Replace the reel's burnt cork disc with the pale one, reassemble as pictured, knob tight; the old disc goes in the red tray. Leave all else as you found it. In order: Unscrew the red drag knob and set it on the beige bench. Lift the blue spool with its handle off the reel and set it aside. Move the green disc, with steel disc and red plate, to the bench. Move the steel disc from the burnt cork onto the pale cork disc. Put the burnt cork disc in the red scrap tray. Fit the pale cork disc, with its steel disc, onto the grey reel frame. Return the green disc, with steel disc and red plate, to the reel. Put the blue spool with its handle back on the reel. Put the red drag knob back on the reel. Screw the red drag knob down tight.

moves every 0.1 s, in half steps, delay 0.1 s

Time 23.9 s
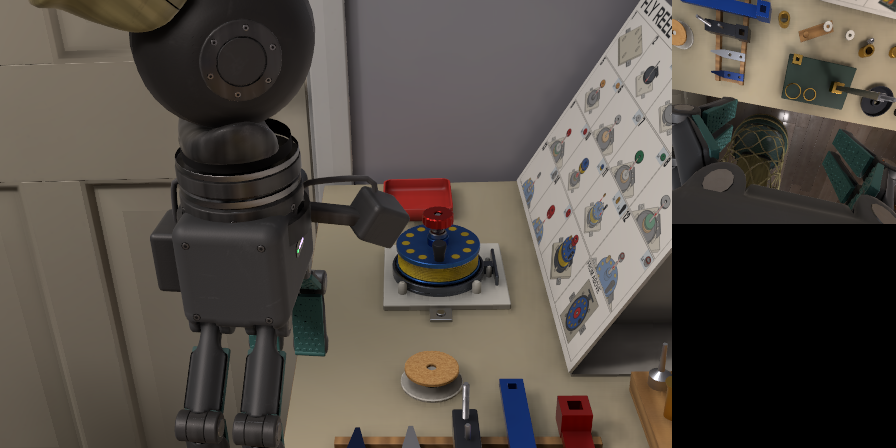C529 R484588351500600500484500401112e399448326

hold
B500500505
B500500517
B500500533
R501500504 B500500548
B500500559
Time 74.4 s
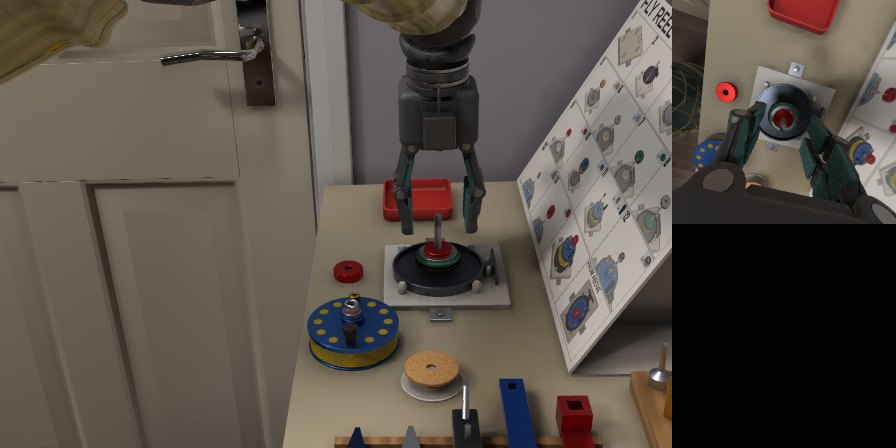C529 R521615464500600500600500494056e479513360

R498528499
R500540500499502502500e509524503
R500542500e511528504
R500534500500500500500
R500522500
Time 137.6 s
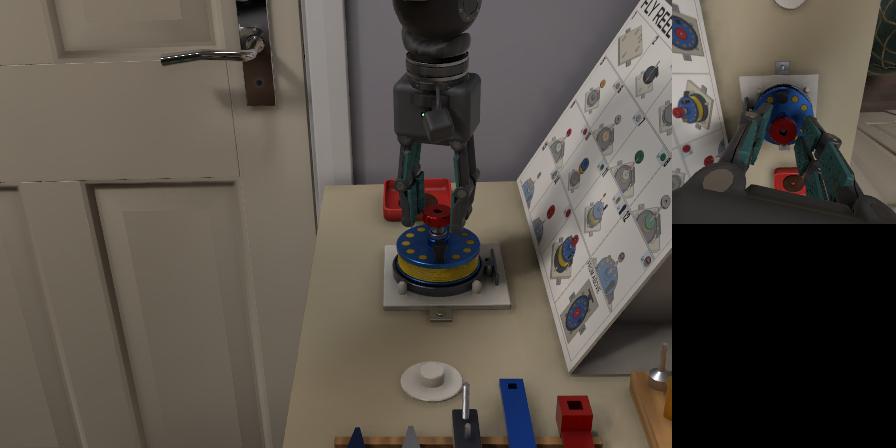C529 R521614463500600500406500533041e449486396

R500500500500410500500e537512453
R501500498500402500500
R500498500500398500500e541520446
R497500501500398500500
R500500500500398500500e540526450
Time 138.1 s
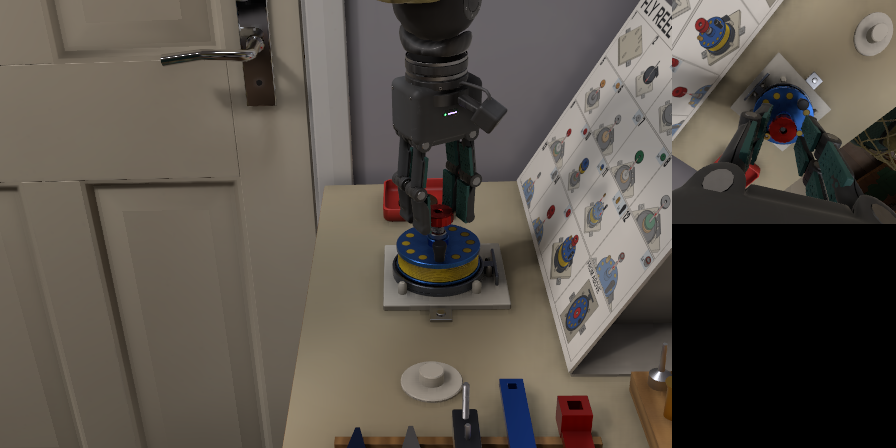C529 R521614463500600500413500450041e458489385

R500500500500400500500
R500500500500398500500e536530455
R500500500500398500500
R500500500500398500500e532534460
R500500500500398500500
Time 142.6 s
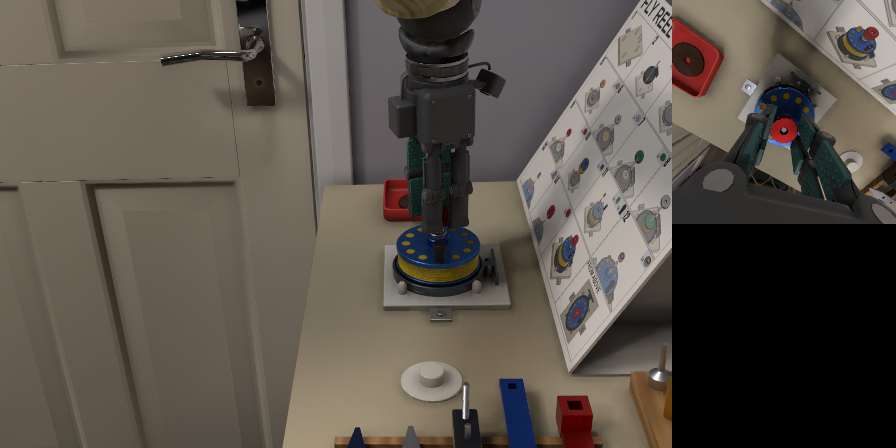C529 R521614463500600500516500401031e472502368

R498500499500606500500e468466538
R498500499500606500500
R498500499500606500500e464470543
R498500499500608500500
R498500499500606500500e461472548
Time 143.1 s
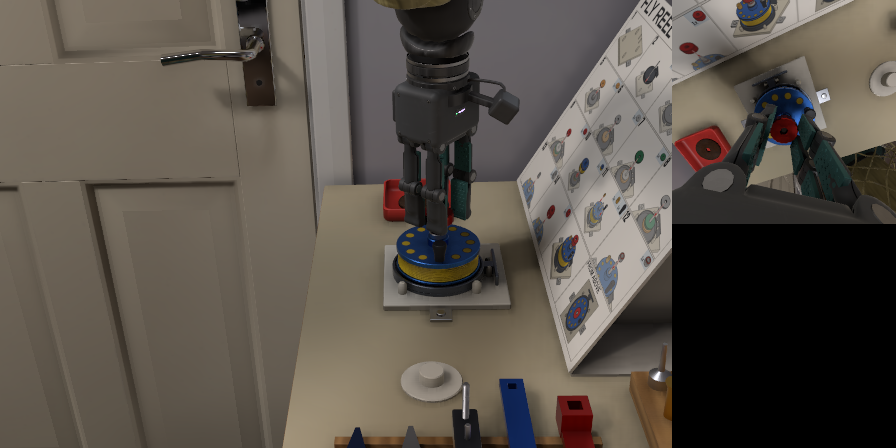C529 R521614463500600500425500434031e463493378

R498500499500604500500
R498500499500606500500e459478552
R498500499500606500500
R498500499500598500500e459486552
R498500499498560499500
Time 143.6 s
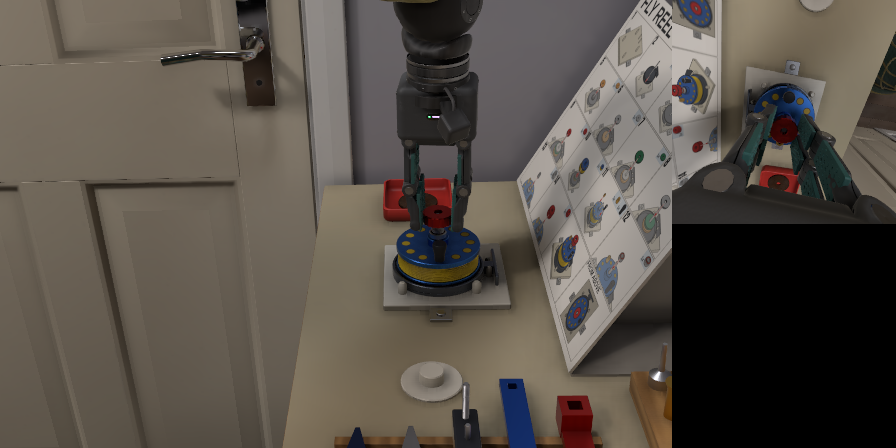C529 R521614463500600501403500526031e452487392

hold
hold
R498500499500500500500
hold
R498500499499500502510
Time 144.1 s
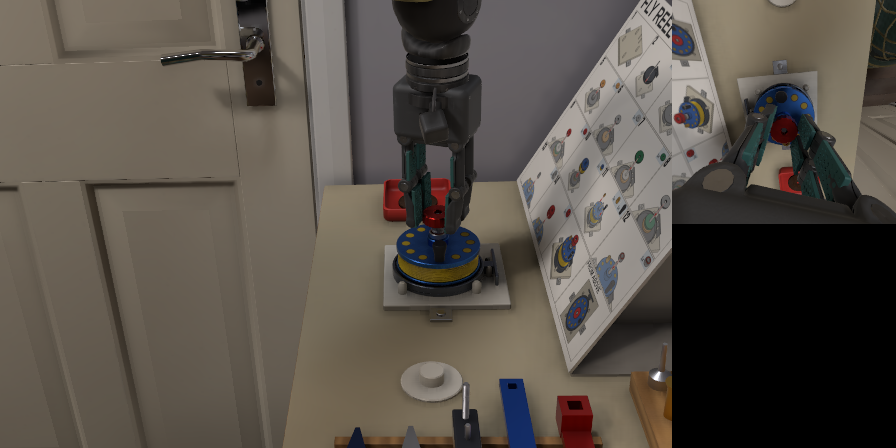C529 R521614463500600501410500543031e449486396

R498500499499498502500
R498500499500494500500
R500498500501480498500
R500498500500462500500
R497500501500434500500e529510465
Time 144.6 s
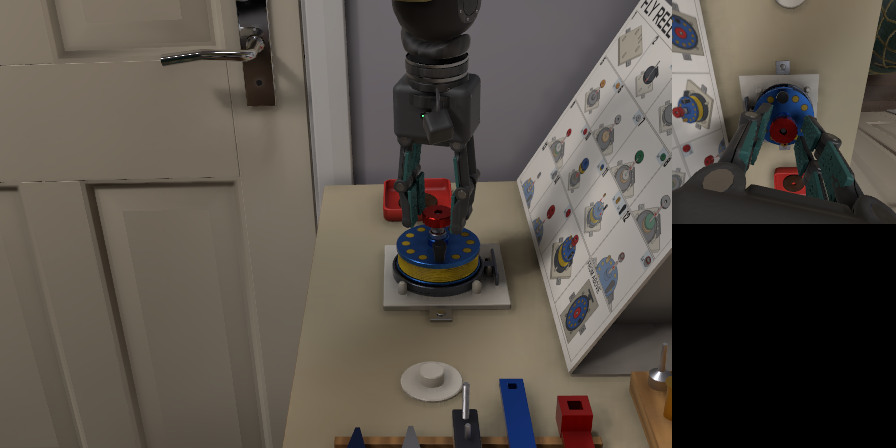C529 R521614463500600500406500533041e450486395

R500502500498410499500
R500500500500400500500e541518448
R500498500500400500500
R500500500500400500500e541524448
R500500500500398500500
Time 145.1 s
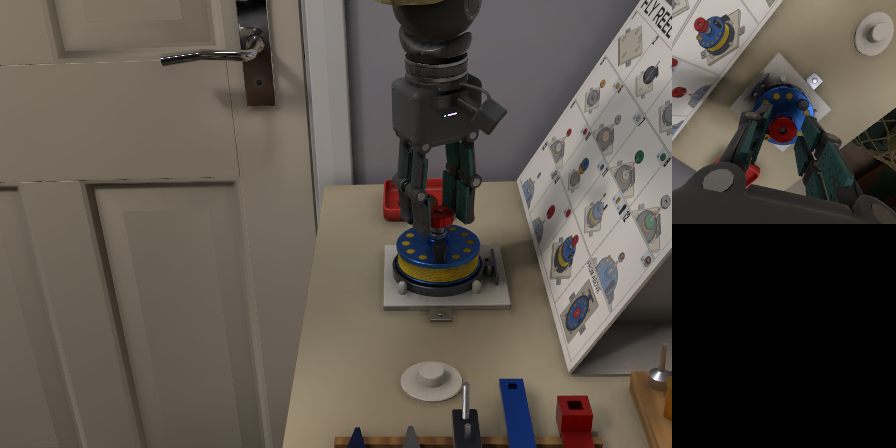C529 R521614463500600500413500450041e459490384

R500500500500398500500
R500500500500400500500e536532457
R500500500500398500500
R500500500500398500500e532536460
R500500500500398500500
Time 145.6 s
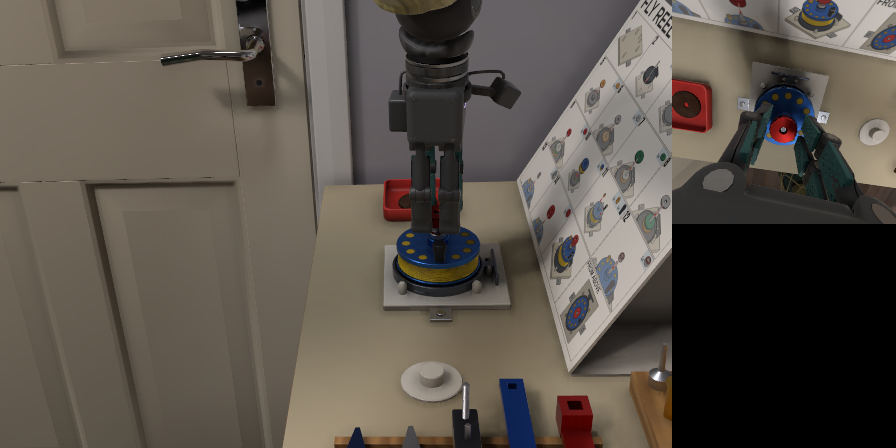C529 R521614463500600500491500400041e468498372

R500500500500398500500e528536467
R500500500500400500500
R498502499500398500500e524536472
R500500500500400500500e524538472
R499500502500400500500
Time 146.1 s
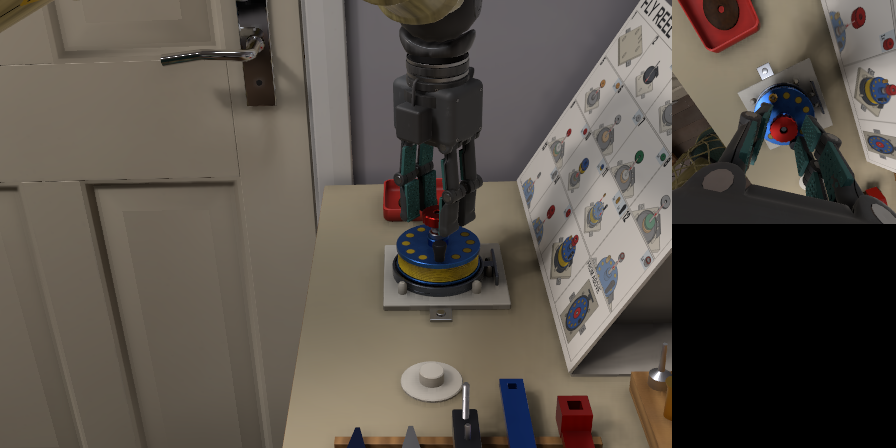C529 R521614463500600500577500436041e475507363

R500500500500398500500e520534479
R499500502498398499500
R500500500501400498500e517534480
R500500500500398500500
R501500498500398500500e514532484
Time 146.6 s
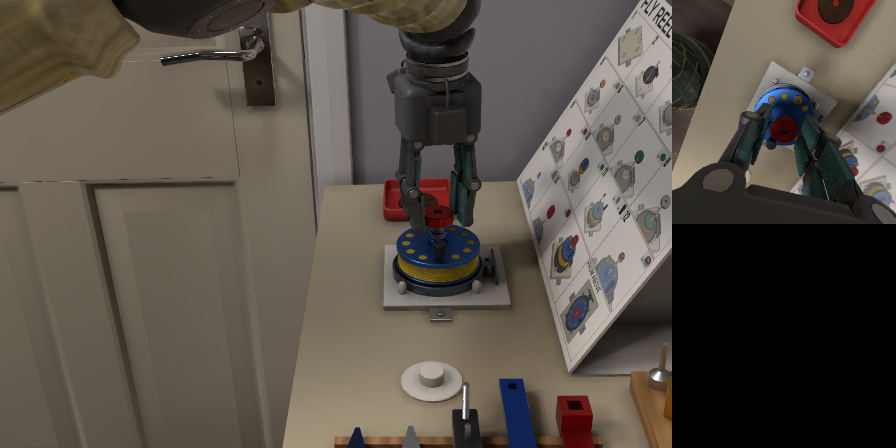C529 R521614463500600500596500526041e481516357

R500500500500398500500
R499500502500400500500e513532487
R499500502500400500500
R500500500500398500500e510528489
R498500499500402500500
